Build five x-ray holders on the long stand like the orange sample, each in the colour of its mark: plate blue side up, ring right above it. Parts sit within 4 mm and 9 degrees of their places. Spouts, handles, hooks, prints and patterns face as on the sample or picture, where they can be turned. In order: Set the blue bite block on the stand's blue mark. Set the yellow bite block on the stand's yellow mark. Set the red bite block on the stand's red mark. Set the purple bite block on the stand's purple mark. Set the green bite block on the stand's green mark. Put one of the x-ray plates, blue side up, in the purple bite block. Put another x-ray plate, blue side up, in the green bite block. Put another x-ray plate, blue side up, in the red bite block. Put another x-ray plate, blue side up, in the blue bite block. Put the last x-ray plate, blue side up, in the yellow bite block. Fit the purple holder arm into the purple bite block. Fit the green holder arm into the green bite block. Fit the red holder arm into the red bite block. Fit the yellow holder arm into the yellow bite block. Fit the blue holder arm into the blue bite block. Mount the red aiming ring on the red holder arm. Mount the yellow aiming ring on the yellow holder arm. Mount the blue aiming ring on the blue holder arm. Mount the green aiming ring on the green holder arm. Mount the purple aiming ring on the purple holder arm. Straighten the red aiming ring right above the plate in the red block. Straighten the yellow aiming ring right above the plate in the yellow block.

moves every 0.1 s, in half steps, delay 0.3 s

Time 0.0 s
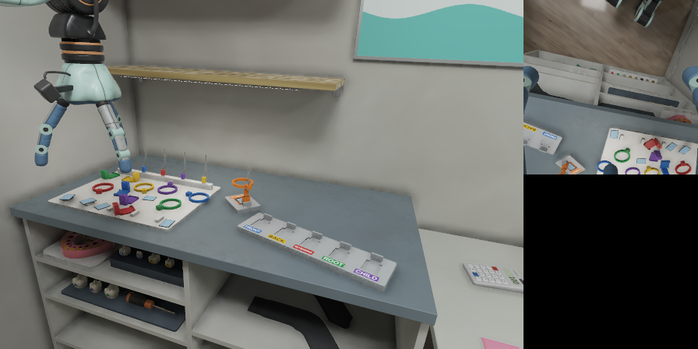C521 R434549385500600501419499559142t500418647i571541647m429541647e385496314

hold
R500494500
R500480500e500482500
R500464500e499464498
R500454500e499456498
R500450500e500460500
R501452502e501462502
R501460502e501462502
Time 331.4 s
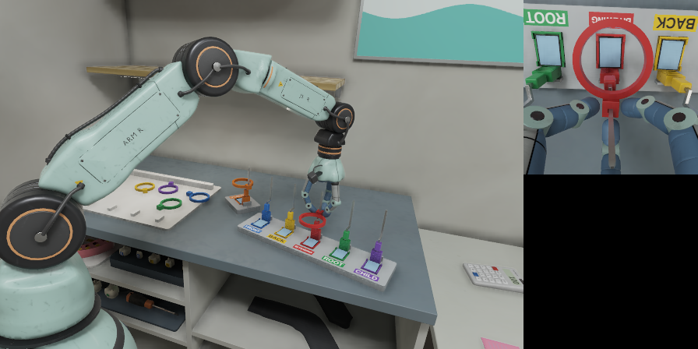C521 R547602451498600498454500589025t500477646i519511646m485509646e477514410

R500456500500502500500
R500432500499510498500
R500410500499518498500
R500400500500526500500
R498400501500534500500
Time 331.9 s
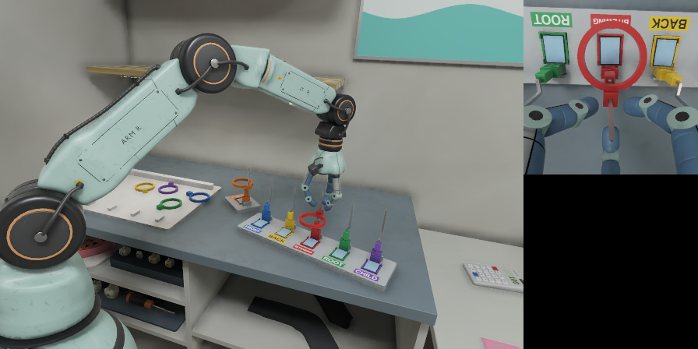C521 R547595451498600498456501590027t500478646i519512646m482511646e476512410

R488400508500536500500
R471410514500536500500
R443454525499536498500
R418498535499536498500
R406522539500534500500
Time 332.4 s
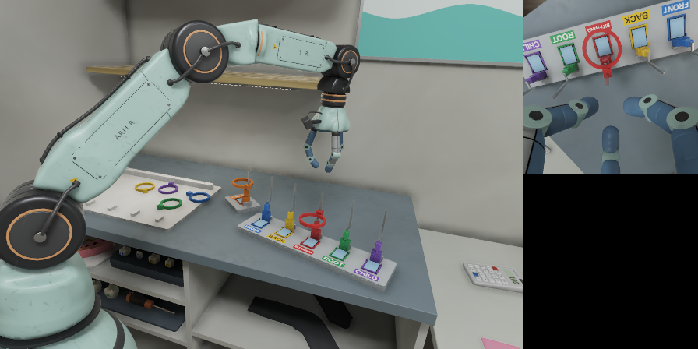C521 R544566453499600499487501599028t500478646i519512646m481511646e471507407

R406528539500534500500
R408530538500536500500
R408530538500536500500
R406530539500536500500
R406532539500536500500
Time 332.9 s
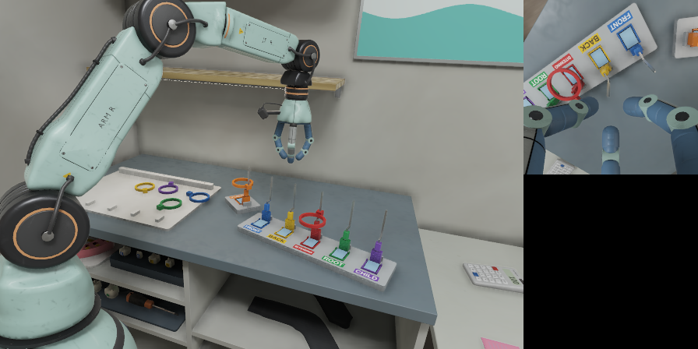C521 R522569462499600499517501599027t500478646i519512646m481511646e458498407

R408530538500536500500
R408530538500536500500
R408530538500536500500
R409530540503536501500
R409530540503536501500
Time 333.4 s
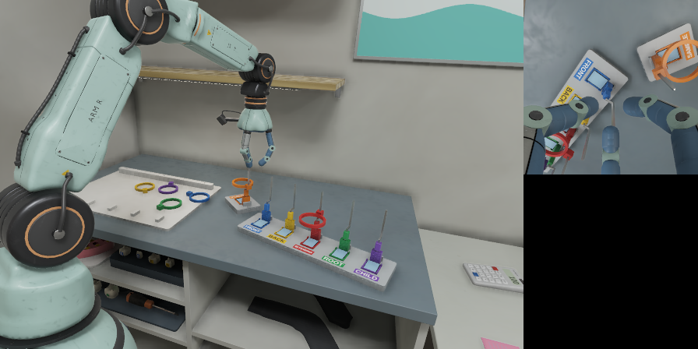C521 R496578472500600498549502587027t500478646i519512646m481511646e446493408

R406530539500536500500
R406532539500536500500
R411530539503534501500
R408530538503536501500
R408530538500536500500
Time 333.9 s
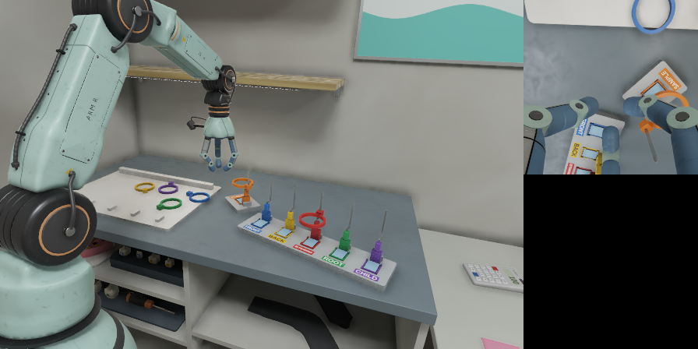C521 R471586483500600499576501565027t500478646i519512646m481511646e438492410

R409530540500536500500
R409532540503536501500
R410530537503536501500
R408530538500536500500
R409530540500536500500
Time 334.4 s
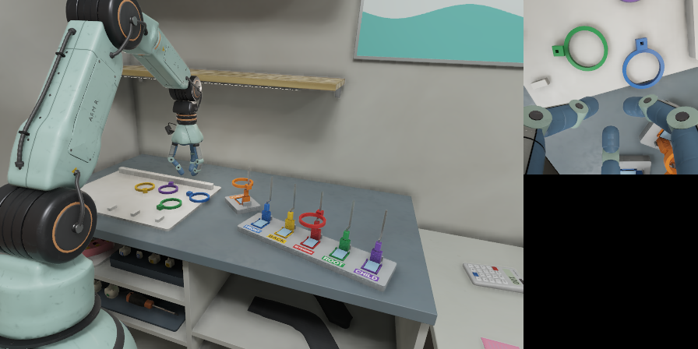C521 R445595494500600499593500536027t500478646i519512646m481511646e431494417

R407532541503536501500
R410530537503534501500
R415530534501532502500
R430534529501526502500
R444538524502518499500
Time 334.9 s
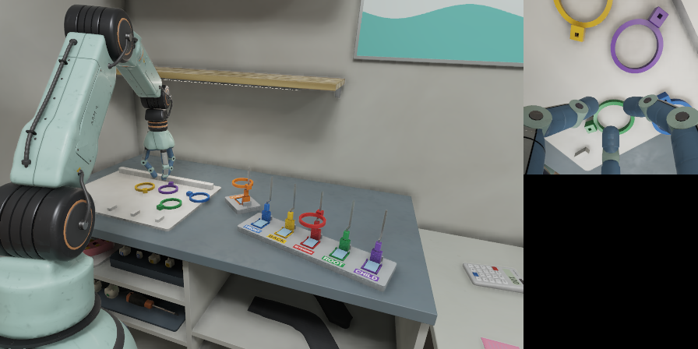C521 R417604506500600500600500499027t500478646i519512646m481511646e421502429

R467538515502510499500
R485534507
R497520502
hold
R500500500
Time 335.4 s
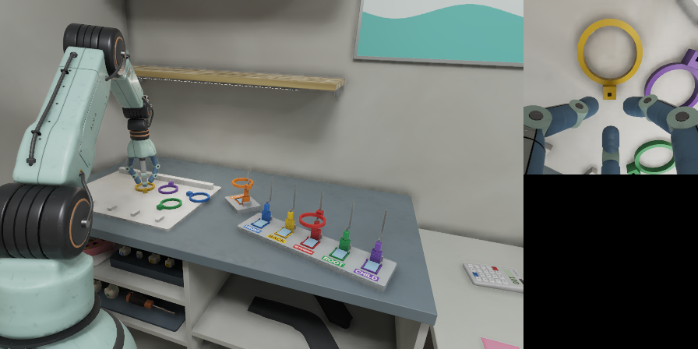C521 R404614511501600500599499484027t500478646i519512646m481511646e415510436

hold
R500502500
R500512500
R500522500500502500500
R501522502
R501518502
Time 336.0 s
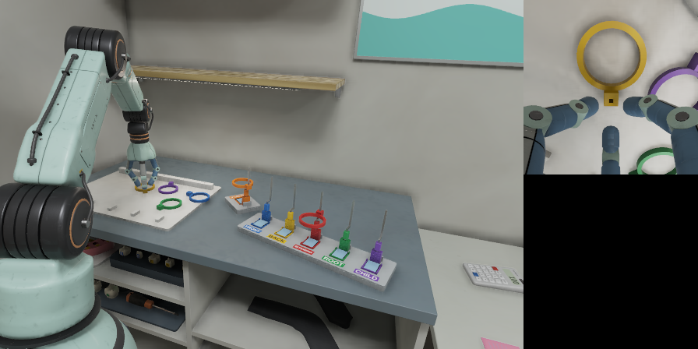C521 R404616511500600500599500484027t500478646i519512646m481511646e415510437

R500512500
R499508498
hold
R500502500
hold
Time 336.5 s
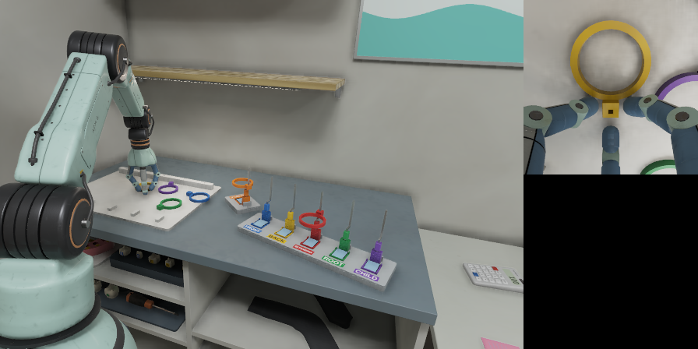C521 R404620511500600500599500483027t500478646i519512646m481511646e415512438

hold
Rt500504500i497497500m503498500
hold
Rt500504500i497498500m503498500
Rt500504500i496498500m503498500
Rt500504500i496498500m503498500
Rt500504500i496498500m504498500
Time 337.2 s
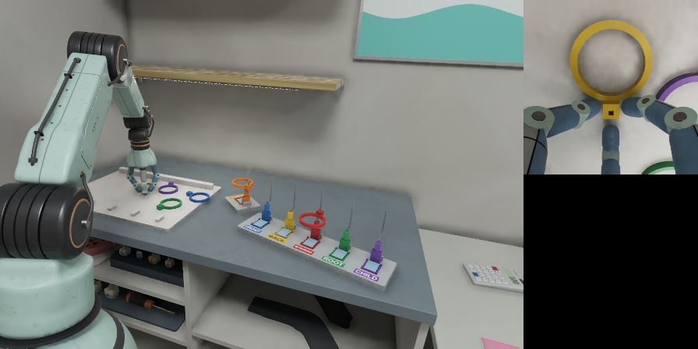C521 R404620511500600500599500483021t500481646i517509646m484509646e415512438

Rt500499500i501500500
Rm504498501
Rm504498500
Rm504498500
Rm505497500
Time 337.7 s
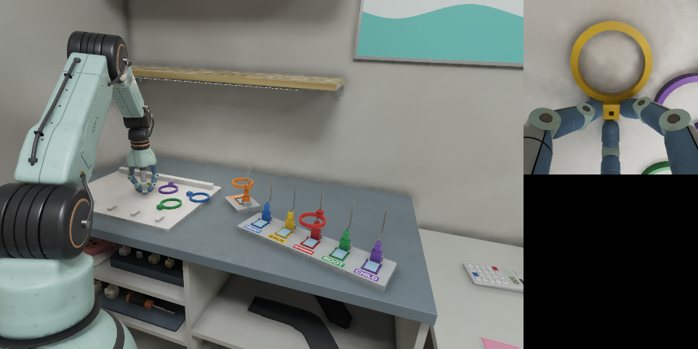C521 R404620511500600500599500483016t500484647i515509647m488507646e415512438

hold
Rm505497500
Rt500504499i494497498m504497497
Rt500507497i490495495m507496494
Ri492495496m505497495
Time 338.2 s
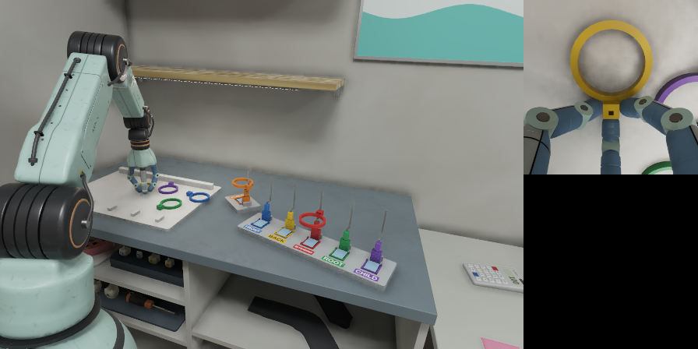C521 R404620511500600500599500483013t500482647i516509647m493504647e415512438

Rt500506497i492495496m506497496
Rt500507497i491494495m508496495
hold
hold
R502478499m507496496
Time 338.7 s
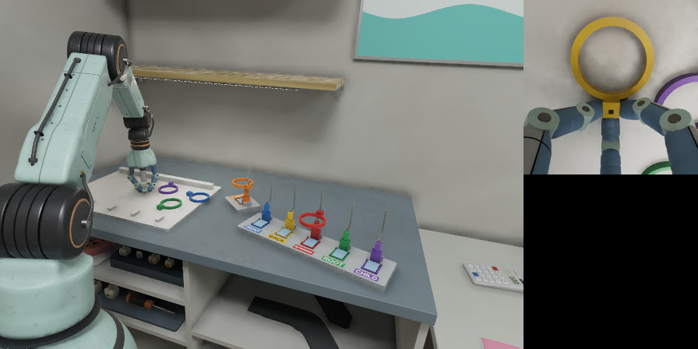C521 R404620511500600500599500483008t500484646i513509646m496503645e415512438

R506454494500498500500
R520442480498488501500
R539444465498478501500
R551460457499470503500t500508496i491493495m508496495
R559480452498466501500i490492495
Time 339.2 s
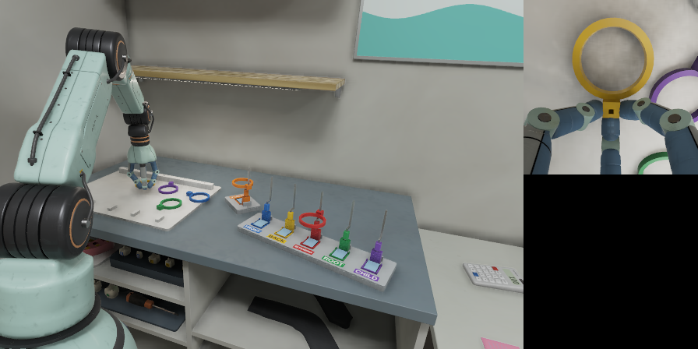C521 R404615511500600500599500484008t500485646i513509646m496502645e415510436

R563488454498464501500t500509496i489491494m509495494
R565488457498464501500t500510496i488491493m510494494
R569488460498464501500t500510495i487491492m510494493
R569488463497464499500
R570486464497462499500
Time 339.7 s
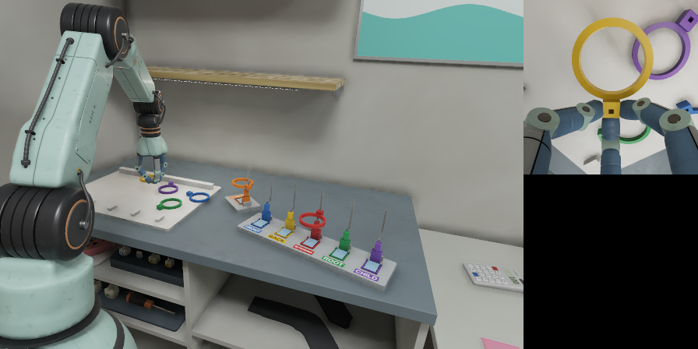C521 R419606499499600500599501512007t500485646i513508646m496502645e422499425

R568486465497462502500
R571486466497462502500
R572486468498464501500
R570484469498464501500
R570484469498464501500
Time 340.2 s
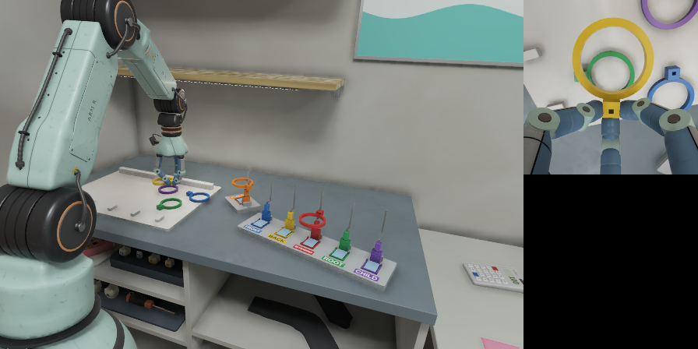C521 R440602488498600498587503549007t500485646i513508646m496502645e430494416

R571482470499462503500
R572482472499462503500
R574482474498462501500i488490492m509495494
R571482478498464501500
R573480476499464503500
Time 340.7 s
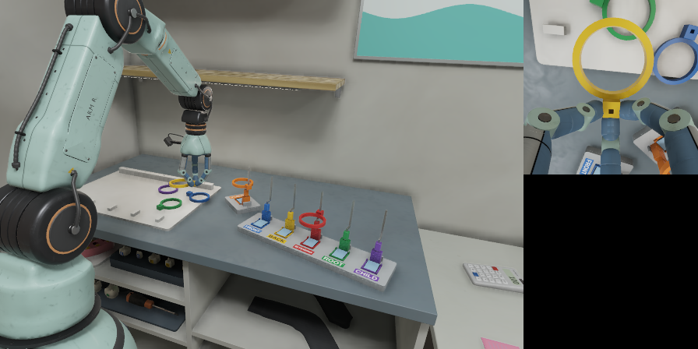C521 R460598479497600497564504577007t500485646i513508646m496502645e435492411

R573480476499464503500
R576480477498462501500
R573480481500464500500
R572478482501464502500
R572478482499462503500
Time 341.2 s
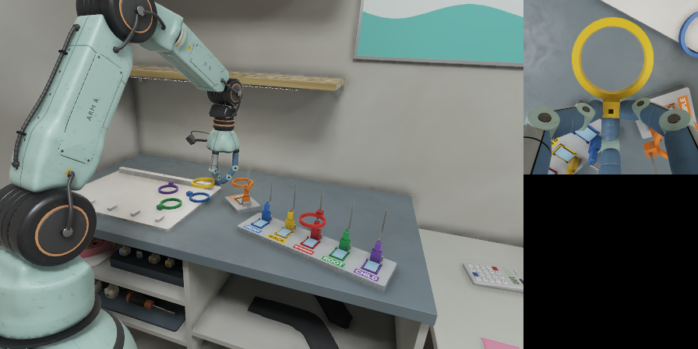C521 R480592473496600495534506594007t500485646i513508646m496502645e442493410

R575478483499462503500
R576476484499464503500
R575476487499464503500
R575478487499464503500t499511495i488490492m508496495
R574478490501464502500
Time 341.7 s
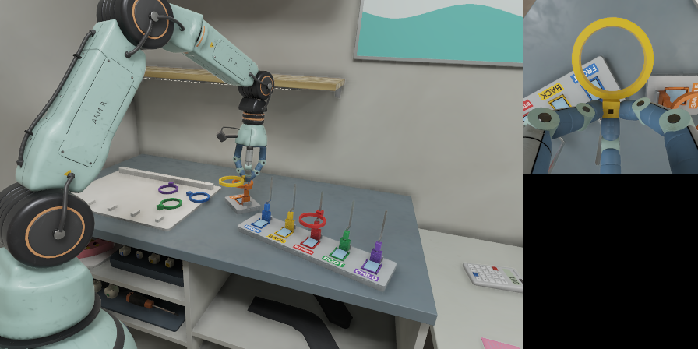C521 R501586468495600494499506600007t500485646i513508646m496502645e450496410

R575476494501464502500
R573478498499470503500
R570484502499476503500
R553496504500486500500
R537506502
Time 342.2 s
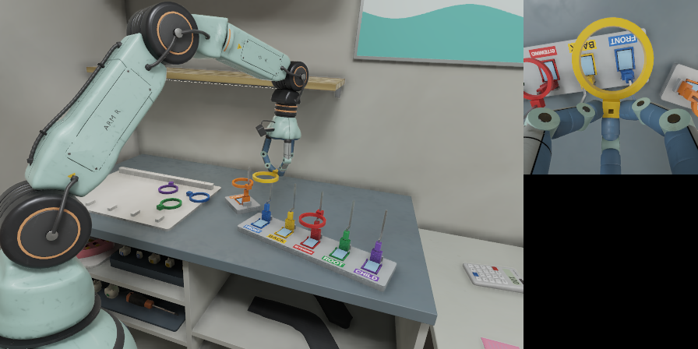C521 R521579465495600493465505594007t500485646i513508646m496502645e462504413

R517506501
R504504499
hold
hold
R491506489504500495500
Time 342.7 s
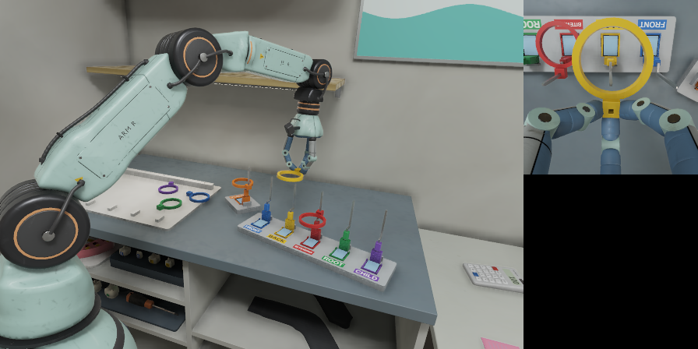C521 R532579466495600492457505590007t500485646i513508646m496502645e469510415

R482512480506500491500
R486512483
R497514495
R501516502
R500516500t499511494i488489492m507496496
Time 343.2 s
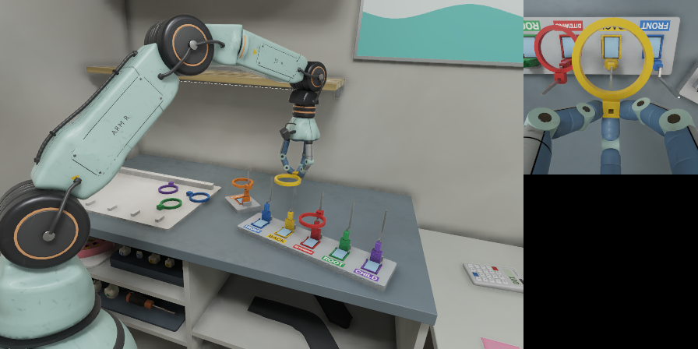C521 R530581463499600495457504590007t500485646i513508646m496502645e465505413

R499512498
R500508500
R501510502
R500512500t499509495i490490493m506497496
Rt499507497i492491495m504498498
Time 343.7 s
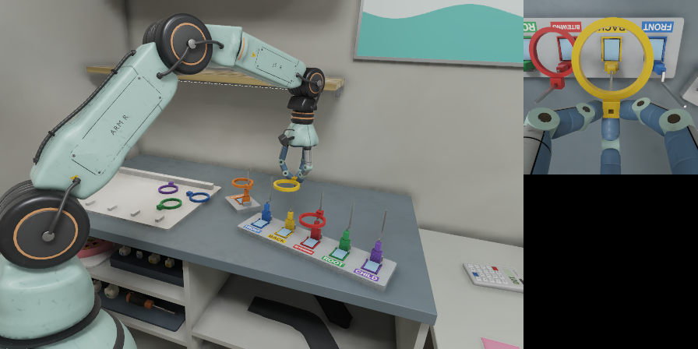C521 R530584463499600495458504590007t500485645i513508646m496502645e464505412

Rt499508497
Rt499508497
Rt499508496
R500504500
R500512500500498500500
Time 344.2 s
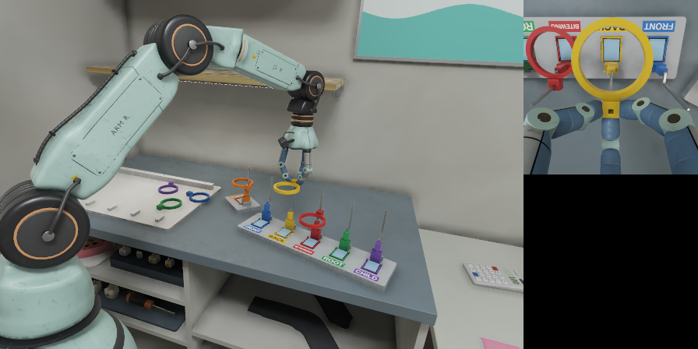C521 R530586463499600495458504590007t500485646i513508646m496502645e465505413

R500524500t499508496i491491494m505498497
R500536500t499510495i490490493m507497496
R500546500501498502500t499511495i488489492m508496495
R500550500t499511495
R500550500t499511495
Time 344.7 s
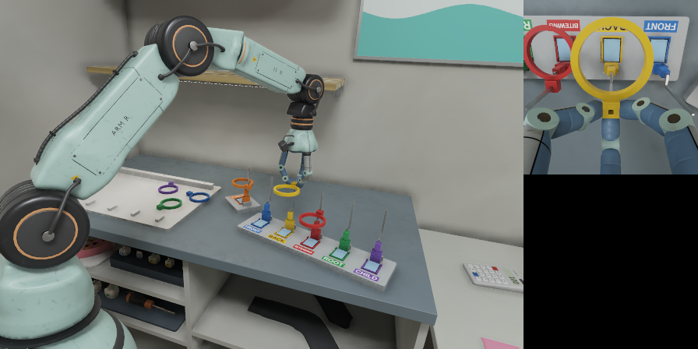C521 R530590463499600495457504590007t500485645i513508645m496502645e465506413

R500546500t499511495
R500540500502498499500
R500530500
R497522499
hold
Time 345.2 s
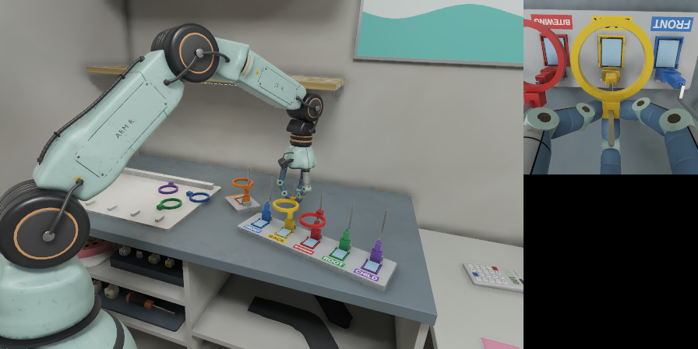C521 R530601463499600496455503589007t500485645i513508645m496502645e467509415

hold
R500504500
hold
Rt499509496i491491494m505497497
R500502500t500503499i497497498m502499499
R500500500t500499500i501500500m499501500
R500498500t500497500i503501500m497502500
Rt500495500i504502500m496502500
Rt500493500i506503500m487507501
Rt500495501i505502501
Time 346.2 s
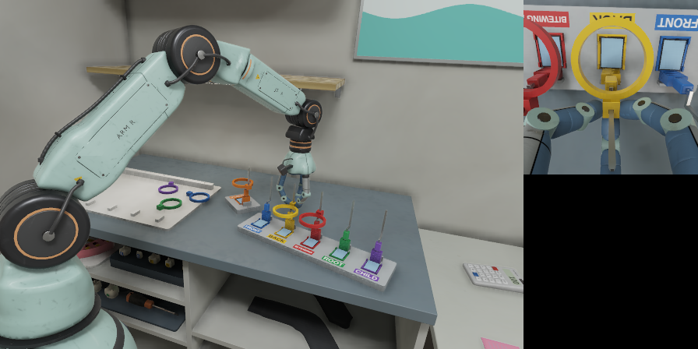C521 R530603463499600496455503589010t500483646i514509646m495503645e468509415

Rt500499501i501500501m490506501
hold
R500496500
R500478500
R500456500
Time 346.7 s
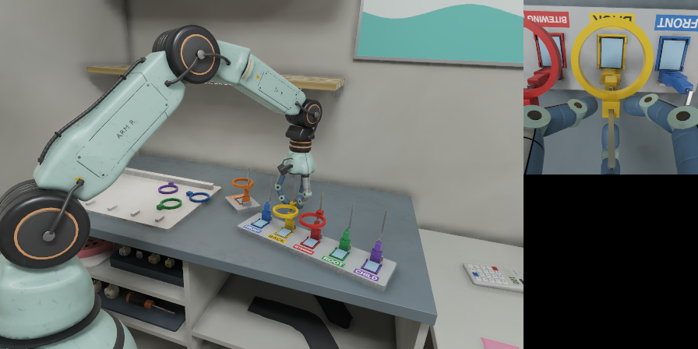C521 R530603463499600496455503589027t500477647i520511647m482510646e468509415

R500430500500502500500
R497414499500506500500i501500500
R478418495500508500500
R456436491500508500500
R429476486500508500500
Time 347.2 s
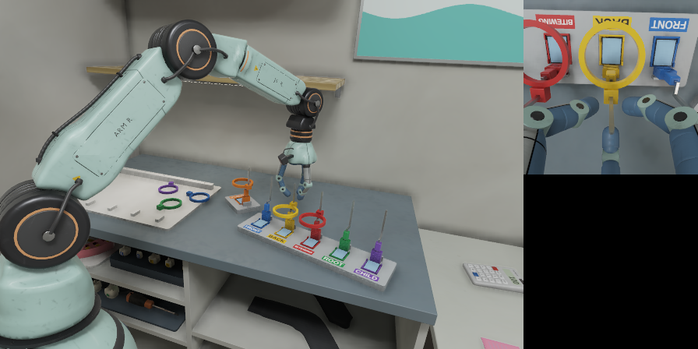C521 R530594463499600496456503590027t500478647i518511647m481511646e466506413

R409512485500510500500
R404530491500510500500
R402536499500510500500
R405538507501508502500
R403538513501508502500
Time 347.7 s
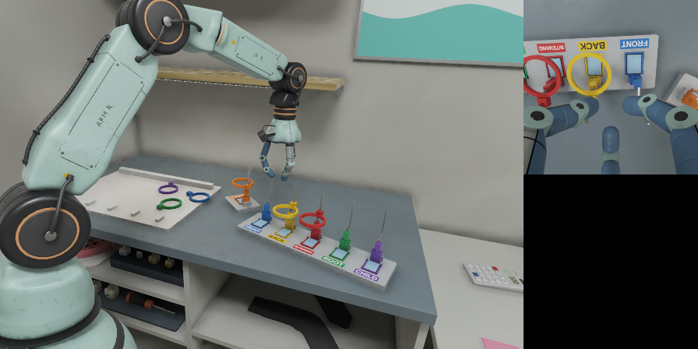C521 R513583460499600497464503593027t500478647i519511647m481511646e450493406

R405536519502510499500
R407534525502510499500
R408534534501510502500
R410534542501508502500
R416532550501508502500
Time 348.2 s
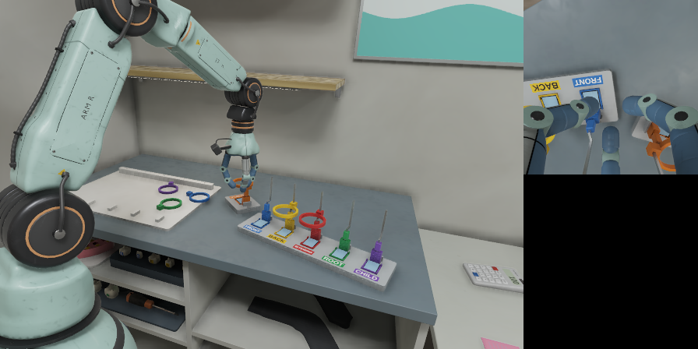C521 R486593463500600498473502596027t500478647i519511647m481511646e439489404

R422528560501510502500
R428526569502510499500
R431526574502508499500
R436522577503508501500
R441520581503510501500
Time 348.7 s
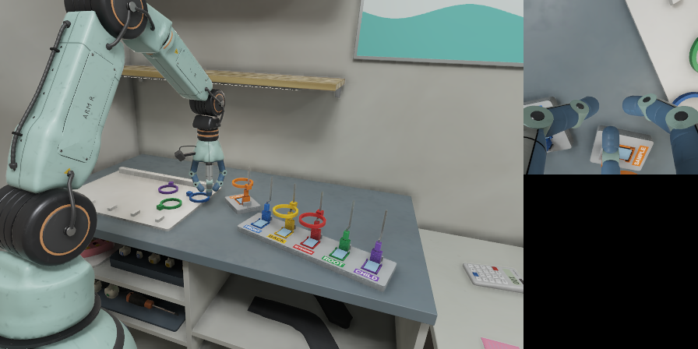C521 R462602477500600498482502598027t500478647i519511647m481511646e435492412

R450518585503510501500
R459516587503508501500
R467520578503506501500
R477526560501504502500
R485530539
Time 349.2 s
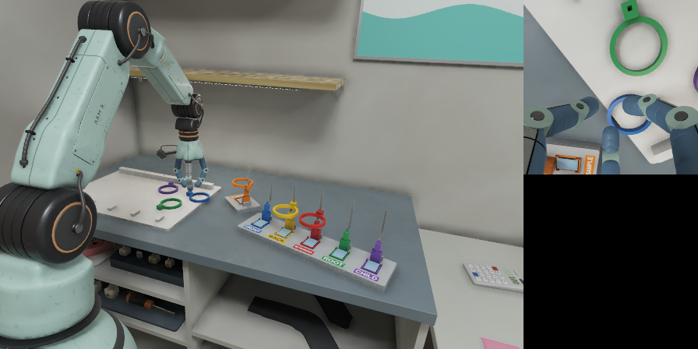C521 R446608499500600499490501600027t500478647i519511647m481511646e432503428

R493530519
R497518507
R499506503502500499500
hold
hold
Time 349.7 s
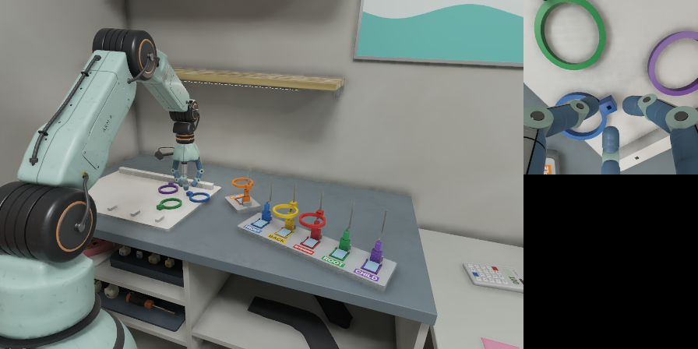C521 R441615511500600499493501600027t500478647i519511647m481511646e431511436

R503510501500502500500
R504522502
R502524503500502500500
R501518502
R499512498
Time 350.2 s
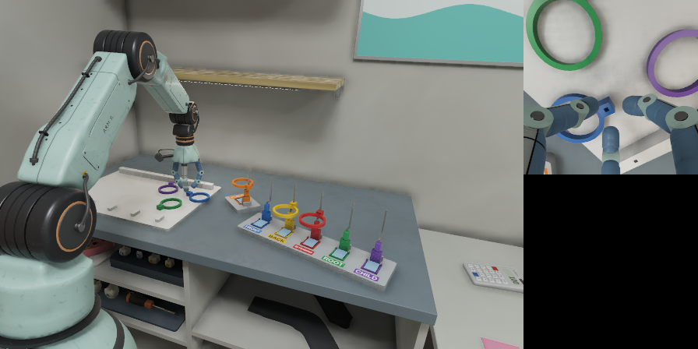C521 R441617511500600500494500600027t500478647i519511647m481511646e431512437

R499508498
R500504500
hold
hold
Rt500505500i495498500m503498500
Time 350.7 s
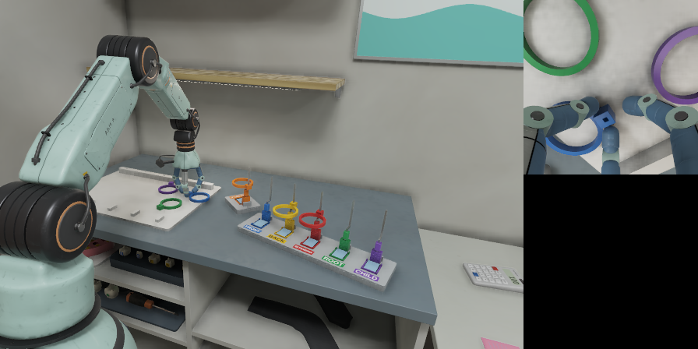C521 R442620511500600500495500600027t500478647i519511647m481511646e431513438

hold
Rt500505500i495498500m503498501
Rt500505500i495497500m504498501
Rt500505500i496497500m504498500
Rt500500499i495497500m501500500
Rt500499499i495497500
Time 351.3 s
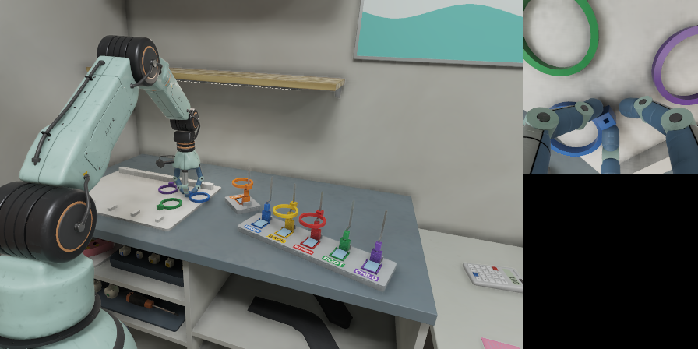C521 R442621511500600500495500600019t500483647i515509647m484509647e431513438

Ri495497500
Ri495497500m500499499
Ri495497499
Rt500504499i496498497m506496497
Rt500507497i493496495m511494495
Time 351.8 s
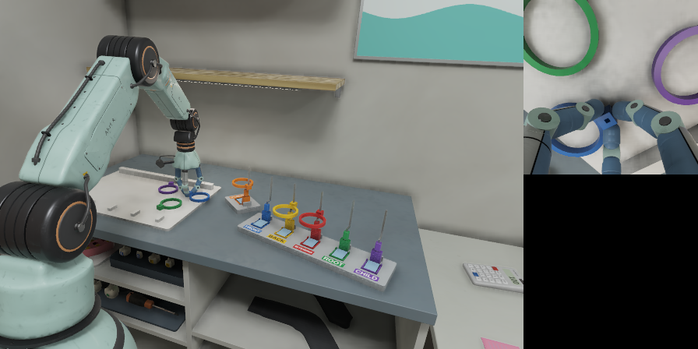C521 R442621511500600500495500600013t500483647i508505647m485510647e431513438

Rt500509496i492496494m513492494
Rm511493495
hold
hold
R502478499i493496496m509492495
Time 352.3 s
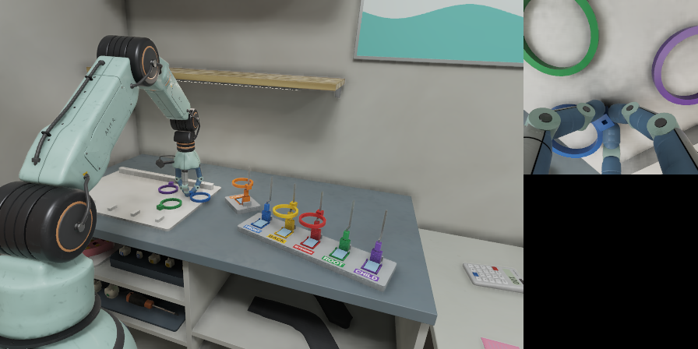C521 R442621511500600500495500600008t500485646i505503646m487509646e431513438

R504456495500502500500
R513440484500512500500
R523434473498522501500
R529446464498530501500
R532460460498534501500
